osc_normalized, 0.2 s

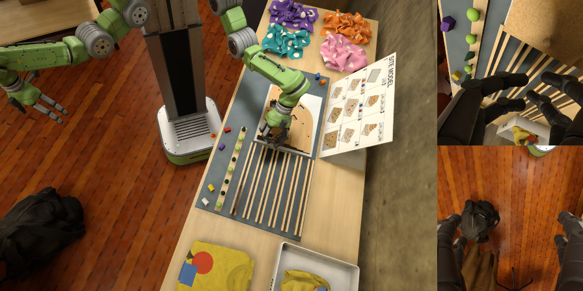R 268 -550 222, 0 0 -100, 54 84 0, 126, tips 18 -74 147, 18 74 147, -18 74 147, -18 -74 147. L 573 226 128, 28 -31 -91, 23 94 -25, 16, tips 19 45 134, 18 13 127, -18 13 126, -18 32 147. Base. Camera 943 -100 1028, -41 14 -90, 29 96 1

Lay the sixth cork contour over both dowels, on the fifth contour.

[0.000, 0.000, 0.000, 0.000, 0.000, 0.000, -1.00, 0.000, 0.000, 0.000, 0.000, 0.000, 0.000, 0.000, 0.000, 0.000, 0.000, 0.000, 0.000, 0.217, -0.299, -0.051, 0.259, -0.183, -0.053, 0.73, 0.000, 0.000, 0.000, 0.000, 0.000, 0.000, 0.000, 0.000, 0.000, 0.000, 0.000, 0.000, 0.000, 0.000, 0.000]
